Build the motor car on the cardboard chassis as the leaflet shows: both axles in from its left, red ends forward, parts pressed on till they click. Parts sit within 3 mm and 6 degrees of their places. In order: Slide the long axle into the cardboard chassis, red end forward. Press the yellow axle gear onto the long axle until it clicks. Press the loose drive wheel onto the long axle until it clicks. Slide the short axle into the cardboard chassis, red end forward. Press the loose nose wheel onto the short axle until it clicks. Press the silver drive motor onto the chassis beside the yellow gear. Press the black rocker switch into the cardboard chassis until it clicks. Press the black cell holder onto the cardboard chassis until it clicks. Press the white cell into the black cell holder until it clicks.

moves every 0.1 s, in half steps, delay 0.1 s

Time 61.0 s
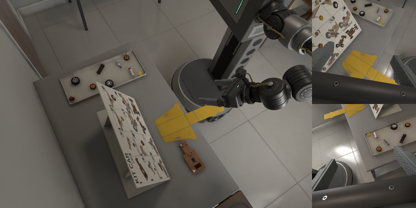C565 R479685483524561425405499469110e502659582 L559680349431562536561524576110e671644338

hold
R500496500 L500494500
R500484500e500484500 L500482500e500484500
R500466500e500466500 L500466500e500468500
R500450500e500454500 L501452502e500454500
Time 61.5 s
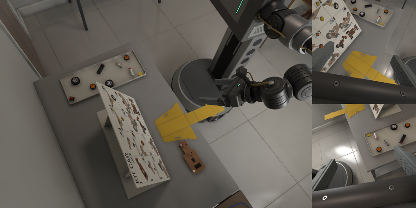C565 R479682483524561425405499469110e502658582 L558678349431562536561524576110e671642339

R501446502e499450498 L501446502e500448503
R500450500e500452500 L500450500e501452502
R500458500e500458500 L500458500e500458500
R500460500e500460500 L500460500e500460500
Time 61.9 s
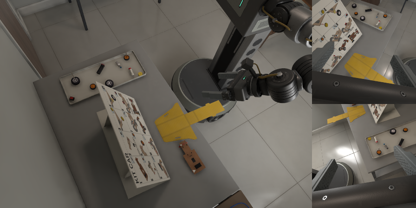C565 R479672483524561425405499469110e502648582 L559667349431562536561524576110e671633339

R500458500e500460500 L500458500e500458500
R500458500e500458500 L500458500e500458500
R500458500e500458500 L500458500e500458500
R501468502e501464502 L500468500e500466497
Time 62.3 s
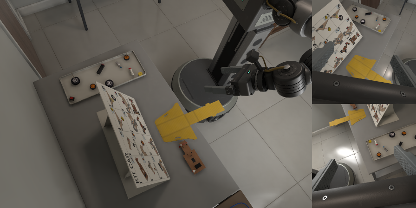C565 R479663483524561425405499469110e502640582 L559659349431562536561524576110e671624339

R500480500e500474503 L500480500e500476497
hold
hold
hold
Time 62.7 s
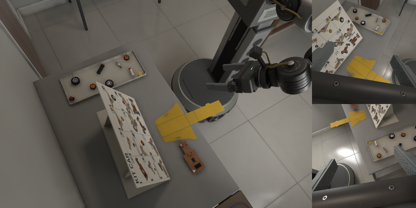C565 R479660483524561425405499468110e502634582 L559655349431562536561524576110e671619338

hold
hold
B500500506
B500500519
L502500499 B500500536
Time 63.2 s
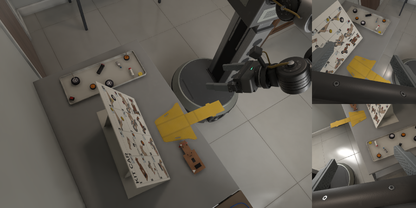C565 R479660482525561425405499468110e502634582 L559655349430562536560524576110e671619339

R504498495 B500500551
L507502495 B500500563
R504498495 B500500570
B500500572
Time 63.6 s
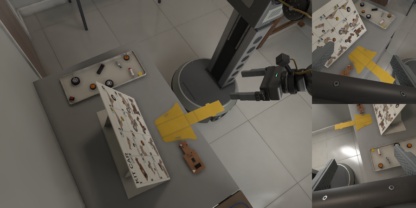C565 R482660462535561429410499456110e491634564 L579655341426562526550524583110e691619345

R500500500 L501498502 B500500568
B500500561
R499500503 B500500549
B500500535
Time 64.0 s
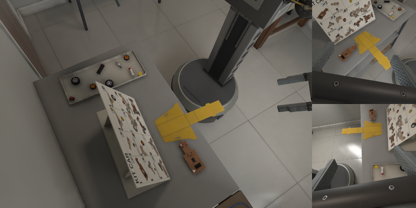C565 R491660433548561437421499439110e479634535 L610655333422562511533524591110e719620360

R497500503 L496500501 B500500517
R495500505 L494500502 B506500501
B518500491
B533500484
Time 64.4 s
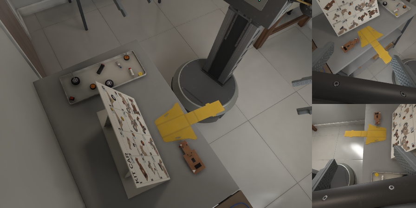C565 R494660425552561440425499434110e476634525 L619655332422562506527524593110e726619366

B546499478
L489506489 B556499474
R494504495 B561498472
B562498473
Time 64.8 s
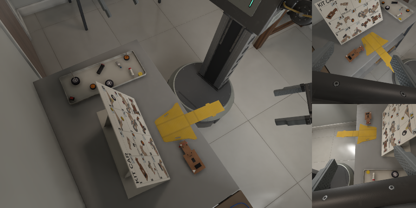C565 R478660420548561437421499439110e466634522 L598656321422562511532524592110e706619348

B559498474
B551499479
B540499483
R507496501 L508498503 B526500489
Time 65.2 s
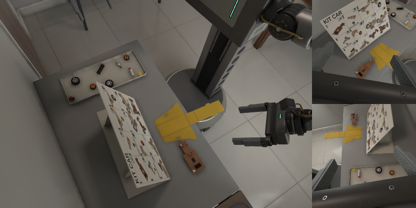C565 R455660415544561434417499445110e452634518 L566656307424563517539524589110e678619326

hold
hold
hold
hold
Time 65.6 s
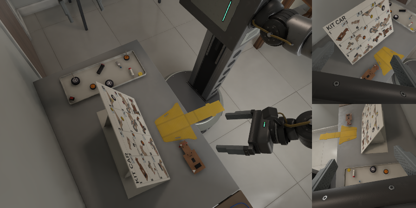C565 R449660413542561433416499446110e448634516 L559656303424562518540524588110e670619321

hold
hold
hold
hold
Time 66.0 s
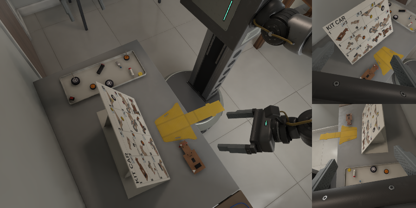C565 R450660414542561433416499446110e448634516 L559656303424562518540524588110e671619321

hold
hold
R497504499 L499504498
R492516497500504500500 L505514502
